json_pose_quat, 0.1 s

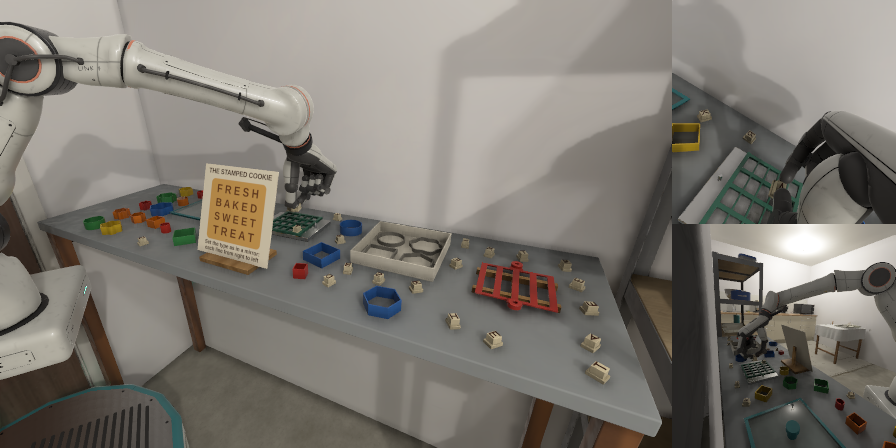R 718 -5 881, -14 11 -98, 78 63 -4, 1, tips 24 50 155, 26 81 157, 9 64 89, -14 61 79, -31 59 72. Base. Camera 434 -803 1189, 41 82 -39, 89 -45 -2
{"arm": {"position": [0.718, -0.005, 0.881], "rotation": [0.088, -0.431, -0.898, -0.020], "gripper": 0.001, "thumb": [0.024, 0.050, 0.155], "index": [0.026, 0.081, 0.157], "middle": [0.009, 0.064, 0.089], "ring": [-0.014, 0.061, 0.079], "little": [-0.031, 0.059, 0.072]}, "base": [0.000, 0.000, 0.000]}

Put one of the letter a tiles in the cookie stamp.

{"arm": {"position": [0.727, -0.010, 0.867], "rotation": [0.079, -0.468, -0.880, -0.028], "gripper": 0.000, "thumb": [0.025, 0.057, 0.151], "index": [0.027, 0.074, 0.154], "ring": [-0.014, 0.061, 0.080], "little": [-0.030, 0.059, 0.073]}}
